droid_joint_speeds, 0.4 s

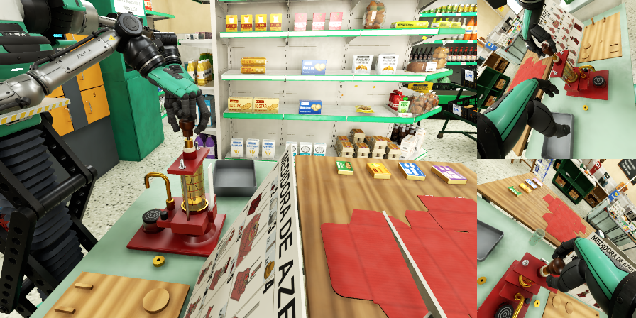R joints 50 20 -59 107 22 -95 61, 476 1 1070, 0 1 -100, 100 1 0, 38, tips 15 20 124, 23 72 125, 7 73 125, -10 40 66, -21 39 60. L joints 60 80 -73 129 79 -45 -2, 377 189 1056, 0 0 -100, -64 77 0, 73, tips 15 -3 124, 24 -91 126, 7 -91 125, -10 -40 66, -21 -39 59. Torso joints 406. Camera 691 -558 1255, -16 90 -41, 99 17 -1

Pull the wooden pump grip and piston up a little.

[0.00, 0.00, 0.00, 0.00, 0.00, 0.00, 0.00, 0.75, 0.000, 0.013, 0.000, 0.000, -0.016, 0.000, 0.000, -0.016, 0.000, 0.000, 0.000, 0.000, 0.000, 0.000, 0.000, 0.00, 0.00, 0.00, 0.00, 0.00, 0.00, 0.00, 0.24, 0.000, 0.000, 0.000, 0.000, 0.000, 0.000, 0.000, 0.000, 0.000, 0.000, 0.000, 0.000, 0.000, 0.000, 0.000, 0.000]
